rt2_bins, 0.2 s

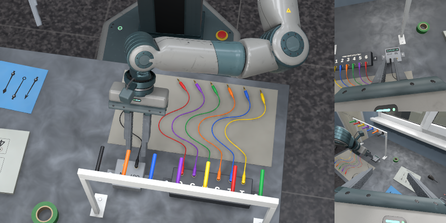R 515 -297 295, 68 34 -65, 43 -90 -2, 128. L 683 0 82, 50 -3 -87, -6 -100 0, 26. Camera 1219 150 1298, -47 -6 -88, -10 99 -2

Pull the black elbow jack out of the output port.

0 128 128 128 128 128 128 0 132 128 121 128 128 128 203
